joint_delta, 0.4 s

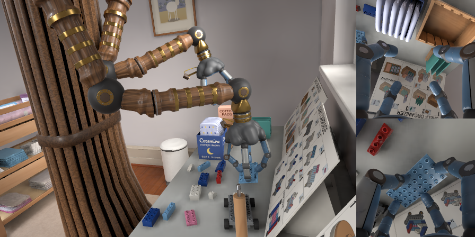R joints -3 13 -30 79 5 -85 26, 611 13 60, 6 2 -100, 99 12 6, 41, tips 0 -30 177, 63 -1 179, -1 31 179, -64 -1 179. L joints 67 -33 -40 137 -12 -93 -62, 462 287 257, 30 4 -95, -87 42 -26, 100, tips 0 60 179, 60 0 179, 0 -60 179, -60 0 179. Torso joints 575. Camera 752 -835 526, -40 87 -29, 92 38 -13

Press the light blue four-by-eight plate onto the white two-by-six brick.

R582407530666450495368485t500506497i485501497m501486494r514501498 L500501499499499501501500t500499500i500500500m500500500r500500500
